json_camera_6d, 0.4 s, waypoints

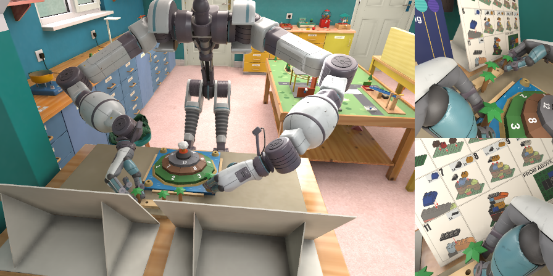R -228 187 857, 58 81 -9, -68 43 -59, 0, tips 21 44 153, 24 71 155, 9 54 81. L 15 148 886, -52 31 79, 69 -40 61, 5, tips 21 -40 153, 24 -77 155, 9 -55 79. Base. Camera 648, 0 -85 -52
{"right": {"position": [-0.228, 0.187, 0.857], "rotation": [0.435, -0.407, -0.803, -0.685, 0.429, -0.589], "gripper": 0.000, "thumb": [0.021, 0.044, 0.153], "index": [0.024, 0.071, 0.155], "middle": [0.009, 0.054, 0.081]}, "left": {"position": [0.015, 0.148, 0.886], "rotation": [-0.506, -0.862, 0.011, 0.688, -0.397, 0.607], "gripper": 0.005, "thumb": [0.021, -0.040, 0.153], "index": [0.024, -0.077, 0.155], "middle": [0.009, -0.055, 0.079]}, "base": [0.000, 0.000, 0.000]}

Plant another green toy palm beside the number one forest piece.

{"right": {"position": [-0.228, 0.187, 0.857], "rotation": [0.435, -0.407, -0.803, -0.685, 0.429, -0.589], "gripper": 0.000, "thumb": [0.022, 0.055, 0.150], "index": [0.026, 0.060, 0.152], "middle": [0.009, 0.055, 0.079]}, "left": {"position": [0.017, 0.148, 0.885], "rotation": [-0.506, -0.862, 0.011, 0.688, -0.397, 0.607], "gripper": 0.007, "thumb": [0.021, -0.038, 0.153], "index": [0.023, -0.078, 0.155], "middle": [0.008, -0.054, 0.092]}, "base": [0.000, 0.000, 0.000]}
